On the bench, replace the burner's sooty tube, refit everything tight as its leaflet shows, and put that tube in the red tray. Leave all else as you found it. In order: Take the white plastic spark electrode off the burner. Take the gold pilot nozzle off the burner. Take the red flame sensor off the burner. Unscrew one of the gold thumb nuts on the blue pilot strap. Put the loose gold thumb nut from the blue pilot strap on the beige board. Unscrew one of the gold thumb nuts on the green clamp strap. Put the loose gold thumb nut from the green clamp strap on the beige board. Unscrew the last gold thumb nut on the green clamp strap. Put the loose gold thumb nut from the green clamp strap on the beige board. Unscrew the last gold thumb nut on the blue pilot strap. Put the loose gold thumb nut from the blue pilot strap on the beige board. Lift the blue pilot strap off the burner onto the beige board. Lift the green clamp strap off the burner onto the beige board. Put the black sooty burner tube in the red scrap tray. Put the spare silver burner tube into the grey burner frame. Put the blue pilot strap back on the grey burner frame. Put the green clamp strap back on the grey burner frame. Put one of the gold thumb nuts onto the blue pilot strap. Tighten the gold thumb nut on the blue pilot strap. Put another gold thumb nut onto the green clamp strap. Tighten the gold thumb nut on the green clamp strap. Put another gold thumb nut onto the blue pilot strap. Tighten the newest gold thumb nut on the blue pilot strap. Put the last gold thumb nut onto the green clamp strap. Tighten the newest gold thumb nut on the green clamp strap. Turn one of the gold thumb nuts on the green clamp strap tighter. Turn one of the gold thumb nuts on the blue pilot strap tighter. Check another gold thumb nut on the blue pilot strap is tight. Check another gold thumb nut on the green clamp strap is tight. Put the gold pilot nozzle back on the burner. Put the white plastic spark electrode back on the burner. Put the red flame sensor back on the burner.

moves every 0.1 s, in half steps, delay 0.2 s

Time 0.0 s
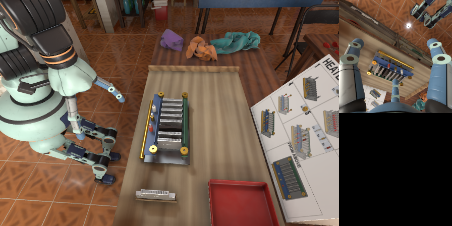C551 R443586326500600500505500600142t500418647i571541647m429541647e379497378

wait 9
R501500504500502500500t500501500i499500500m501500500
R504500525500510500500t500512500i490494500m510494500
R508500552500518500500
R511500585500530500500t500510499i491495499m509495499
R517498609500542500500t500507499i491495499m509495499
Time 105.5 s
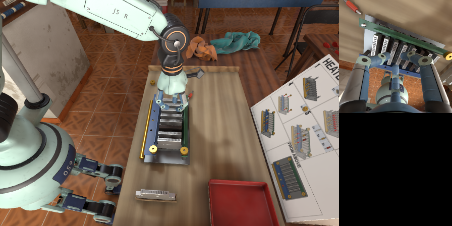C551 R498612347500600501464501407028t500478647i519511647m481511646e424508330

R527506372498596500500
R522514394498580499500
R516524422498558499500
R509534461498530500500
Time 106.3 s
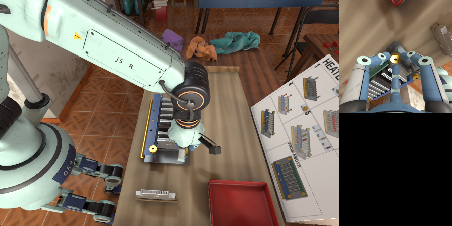C551 R506619311499600500403500476028t500478647i519511647m481511646e431513317

hold
R499500502500498500500t500505500i496498500m504498500
R499502502500496500500
R498502500500496500500t500505500i496498500m504497500
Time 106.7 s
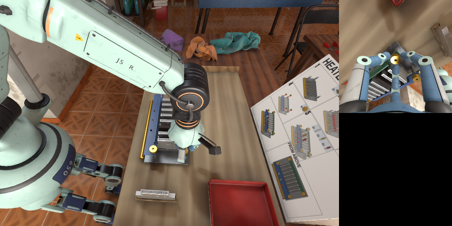C551 R506619312500600500403500475027t500479647i519510647m481511647e431513317

R498502500500496500500t500505500i499500500m504497500
R500500500500494500500t500503499i497498499m503498499
R500500500500490500500t500506497i492496496m507497496
R500502500500480500500t500509495i488493494m511494494
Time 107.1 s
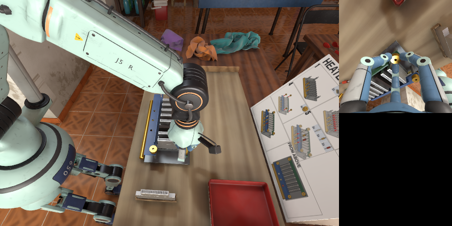C551 R505619312500600500404500472021t500483648i517510647m484509647e431513317

R500502500500464500500t500507496i490494495m509495495
R500500500500432500500
R500500500500404500500t500507497i492493496m509496496
R500500500500394500500t500508496i491492495m510496495
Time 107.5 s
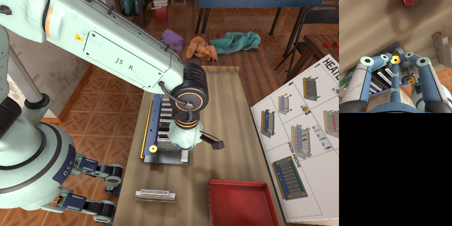C551 R505620312500600500417500444019t500483646i515510646m484509646e431513317

R500500500500390500500
R500500500500390500500
R500500500500390500500m510495495
R500500500500392500500
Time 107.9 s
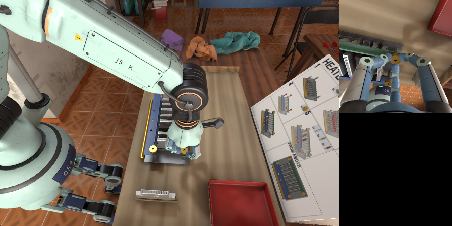C551 R505620312500600500475500403019t500483646i515509646m485509646e431513317

R500500500500390500500
R500500500500390500500
R500500500498390500500
R500500500498392500500
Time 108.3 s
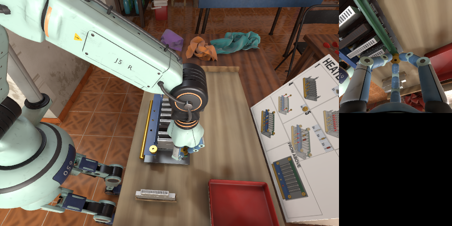C551 R505620312500600500555500416019t500483646i515509646m485509646e431513317

R500500500500390500500
R500500500500390502500
R500500500500398502500
R500500500500436500500
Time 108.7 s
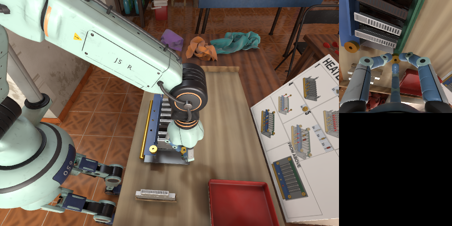C551 R505619312500600500599500484019t500483646i515509646m485509646e431512317

R500500500500478500500
hold
hold
R500494500t500504499i495496498m505498498
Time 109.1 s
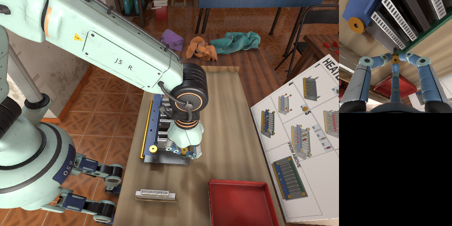C551 R505619312500600500597500522019t500483646i515509646m485509646e431513317

R500490500500506500500t500501500i499500500m501500500
R500488500500542500500t500497500i502501500m497501500
R500492500500582500500i504503501
R500496500500600500500t500496501i504502501m496502501
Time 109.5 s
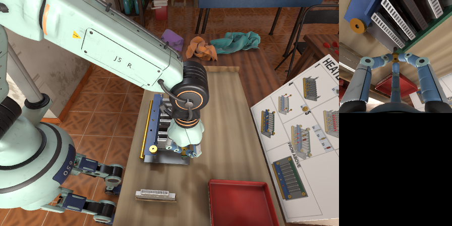C551 R505618312500600500599500516015t500485646i513508646m487508645e430512317

R500500500500602500500t500498501
R500500500500602500500t500498500i502501500
R500500500500604500500t500499500m499500500
R500500500500602500500
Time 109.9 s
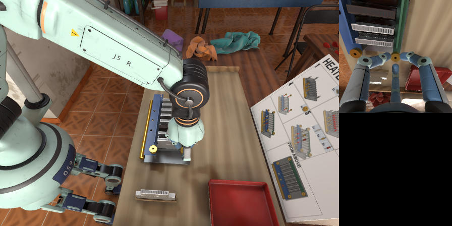C551 R505617312500600500583500445024t500480647i517510647m483510646e430512317

R500500500500602498500m499500500
R500500500500602498500
R500500500500604500500
R500500500500602500500
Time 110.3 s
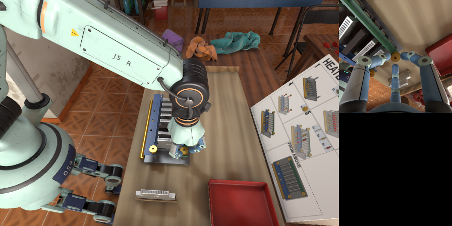C551 R505617312500600500511500401026t500479647i519511647m482510646e430512317

R500500500500602500500
R500500500502602500500
R500502500500602500500
R500504500500602500500
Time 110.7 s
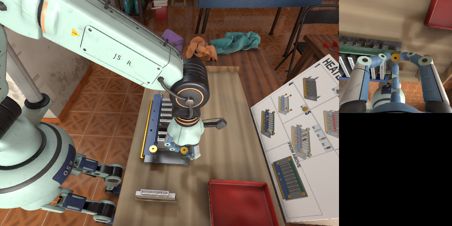C551 R505617312500600500445500416026t500479647i519511647m482510646e430512317

R500506502500596498500
R500510500500560500500
R500510500500520500500
hold
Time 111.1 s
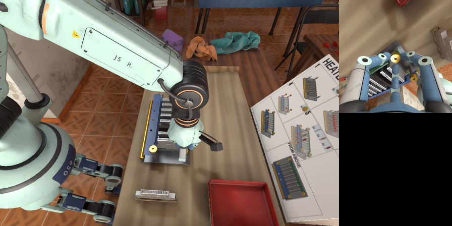C551 R506618312500600500404500473026t500479647i519511647m482510646e430512317

hold
hold
R500500500500496500500t500505500i496498500m504498500
R500502500500494500500
R500502500500494500500t500505500i496498500
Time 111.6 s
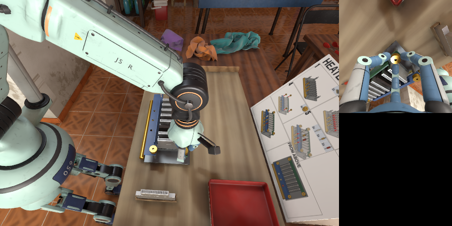C551 R505619312500600500403500476026t500479647i519511647m482510646e431513317

R500502500500490500500t500501499i498499499m501500499
R500502500500478500500t500504498i494496497m505497497
R500502500500460500500t500507496i491494495m510495495
R500500500500430500500t500506497i493495496m508496496
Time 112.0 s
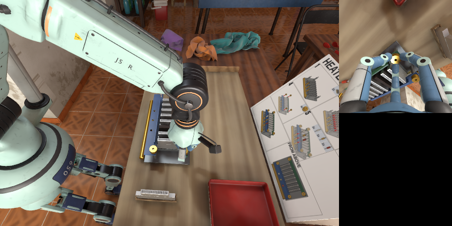C551 R506619312500600500404500471021t500482647i516510647m483509647e431513317

R500500500500406500500m507497497
R500500500500394500500t500506498i493494497m508496497
R500500500500390500500t500507497i492494496m509496496
R500500500498390500500t500508497i491493496m510495496
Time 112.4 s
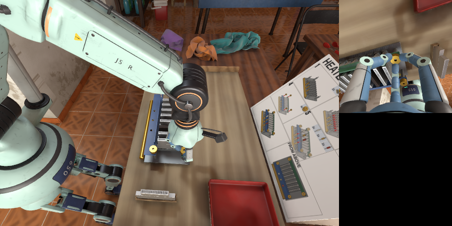C551 R506620312500600500430500429019t500483646i515510646m484509646e431513317

R500500500498392500500i490493495m510495495
R500500500500390500500i491493495
R500500500500390502500
R500500500500392500500
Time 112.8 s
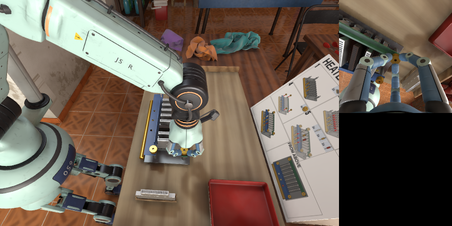C551 R506619312500600500506500400019t500483646i515509646m484508646e431513317

R500500500500392500500
R500500500500390500500
R500500500498390500500
R500500500498388500500
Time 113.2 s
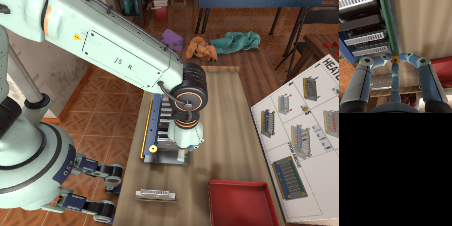C551 R505619312500600500577500437019t500483646i515509646m485508646e431513317

R500500500500398500500
R500500500500438500500
R500500500500478500500
hold
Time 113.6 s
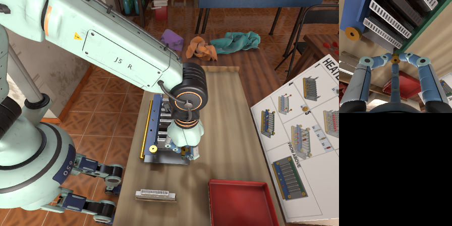C551 R505619312500600500599500513019t500483646i515509646m485508646e431512317

hold
R500496500t500506497i493494496m508497497
R500490500500506500500t500502499i498498499m503499499
R500488500500542500500t500499500i501501500m499500500
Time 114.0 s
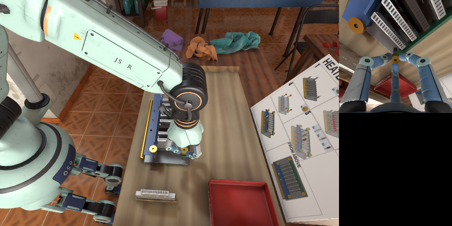C551 R505619312500600500598500522019t500483646i515509646m485508646e431512317

R500492500500582500500t500495501i504504501m495502501
R500496500500600500500t500494501i505503501
R500500500500604500500m497502501
R500502500502602500500
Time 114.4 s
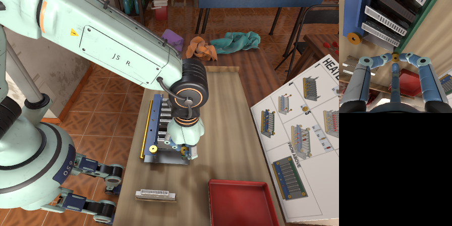C551 R505617312500600500596500471022t500480646i516510646m483509646e430512317

R500500500502602500500
R500500500500602500500m499501500
R500500500500602500500
R500500500500604500500
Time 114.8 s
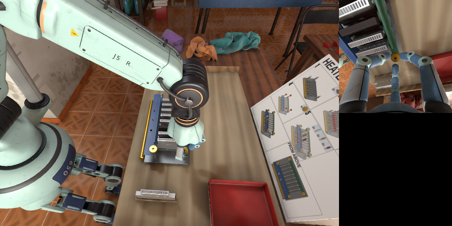C551 R505617312500600500556500417025t500479646i518510646m482510646e430512317

R500500500500604500500
R500500500500602500500
R500500500500600500500
R500500500500602498500
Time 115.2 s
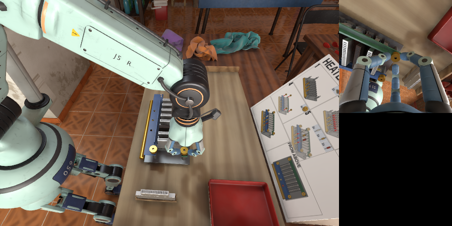C551 R505617312500600500481500402026t500479646i518510646m482511646e430512317

R500500500500602498500
R500504500500602500500
R500508500500596500500
R500508500500558500500
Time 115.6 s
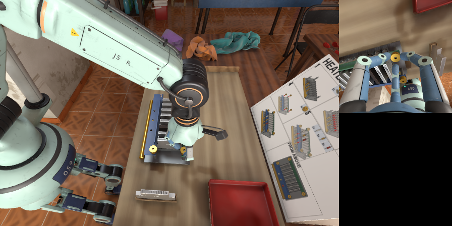C551 R505618312500600500412500452026t500479646i518510646m482511646e430512317

R500508500500520500500
hold
hold
hold
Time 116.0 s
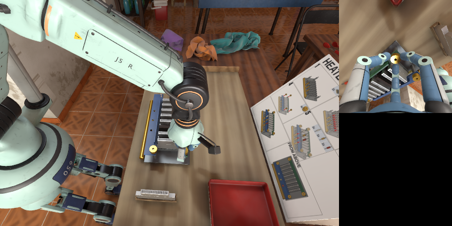C551 R505619312500600500403500476026t500479646i518510646m482511646e431513317

R500500500500496500500t500505500i497498500m504498500
R500500500500494500500
R500500500500494500500i497498500
R500502500500490500500t500501500i500501500m500499500
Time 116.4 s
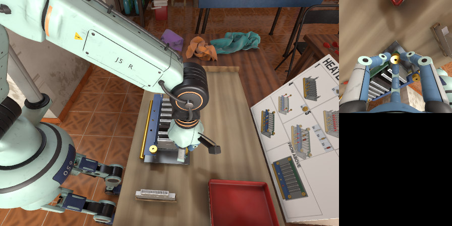C551 R505619312500600500403500474023t500481646i517510646m483510646e431513317

R500502500500478500500t500503498i496498498m504498498
R500502500500462500500t500507497i492495496m508495496
R500500500500430500500t500509496i489493495m511494495
R498500500500402500500t500506498i494495497m508497497
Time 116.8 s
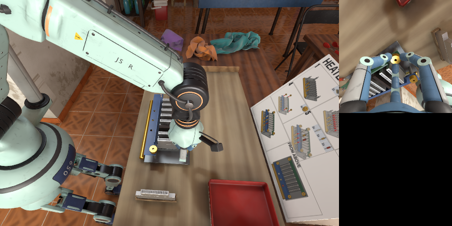C551 R506619312500600500409500458020t500483646i515510646m484509646e431513317

R498500500500390500500m508497496
R500500500500388500500t500507497i493495497m509496496
R500502500500388500500t500508496i492495496m510496495
R500502500500388500500i491495495m510495495
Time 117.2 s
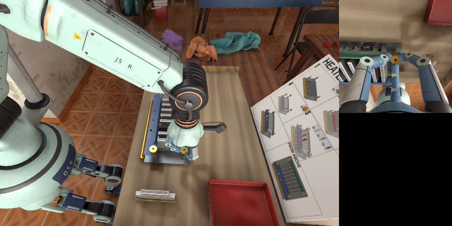C551 R506619312500600500457500410019t500483646i515508646m485508646e431512317

R500500500498388500500
R500500500498390500500
R500502500500388502500
R500502498500388502500
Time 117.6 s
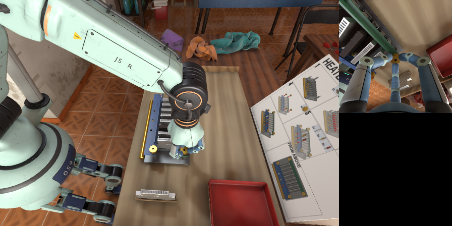C551 R505619312500600500539499408018t500483646i515508645m485508646e430512317

R500500498500388500500
R500500500500388500500
R500502500500388500500
R502502500498388500500t500504498i497497498m506498497
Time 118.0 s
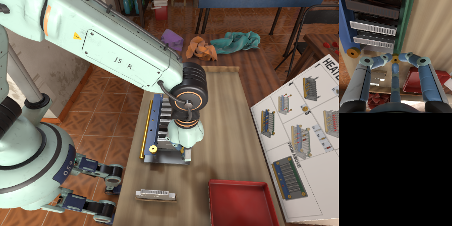C551 R505619312500600500595500469018t500483646i515508645m485508646e430512317

R502500500498388500500
R502500500500388500500
R500502500500386500500
R500502500498388500500
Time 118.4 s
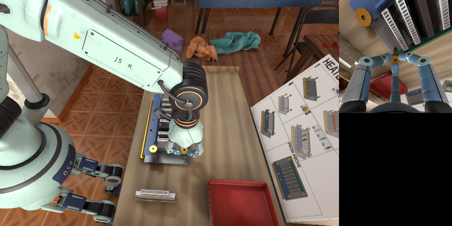C551 R505619312500600500586500551019t500482646i515508645m485508646e431512317

R500500500498390500500t500505498i495498499
R502500500500388500500
R500500500500386500500
R500502502498388500500
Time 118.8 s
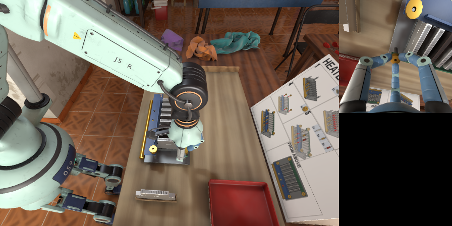C551 R505619311500600500508500600019t500483646i515508646m485509646e430512317

R500502502498388500500
R500502500500386500500
R500502500500386500500
R500502502500396500500
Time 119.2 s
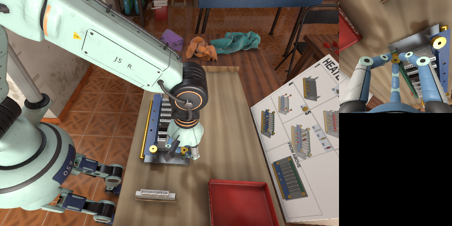C551 R505619311500600500438500579018t500483646i515508646m485509645e430512317

R500502502500436500500
R500502500500476500500
hold
hold
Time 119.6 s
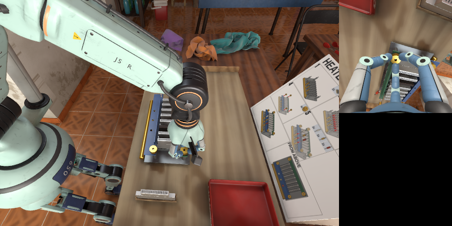C551 R506619311500600500404500530018t500483646i515508646m485509645e431512317

R500498502t500504499i496498499m504498499
R500494502500510500500t500501500i499499500m501499500
R500492500500548500500t500499500i501500500m499501500
R500492500500588500500t500496500i502501500m497502500
